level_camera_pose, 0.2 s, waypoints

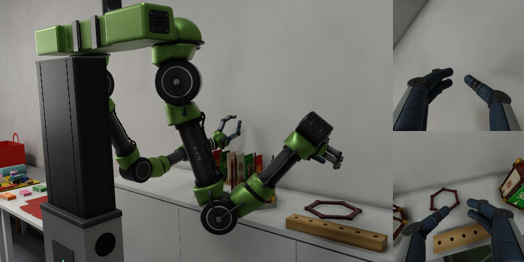R 409 273 1149, 64 58 50, 62 0 -79, 32, tips 0 -25 145, 12 24 147, -12 24 147. L 179 201 1735, 66 -72 20, 72 69 11, 20, tips 0 19 145, 12 -18 146, -12 -18 146. Base. Camera 509, 0 14 99, 100 3 0
R602568537564558550562500421032t500500500i500500500m500500500 L545550684566428520572569511020t500500500i500500500m500500500 B500500500

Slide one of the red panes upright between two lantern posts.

Rt500501500 L559555673580441485560576524021
